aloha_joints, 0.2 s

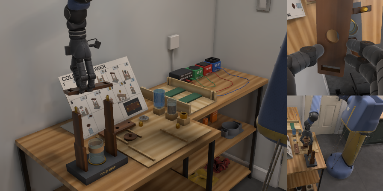R joints 115 -10 -124 76 -57 32 16, 794 254 1104, 0 0 -100, -96 30 0, 39, tips 0 -32 176, 15 29 177, -15 29 177. Torso joints 807. Camera -163 981 1560, 62 -68 -39, -75 -66 -2
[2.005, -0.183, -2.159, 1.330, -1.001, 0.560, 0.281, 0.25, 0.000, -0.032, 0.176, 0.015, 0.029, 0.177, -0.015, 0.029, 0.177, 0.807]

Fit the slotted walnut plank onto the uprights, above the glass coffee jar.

[2.007, -0.189, -2.160, 1.323, -0.995, 0.565, 0.257, 0.16, 0.000, -0.006, 0.166, 0.015, 0.013, 0.173, -0.015, 0.014, 0.173, 0.807]
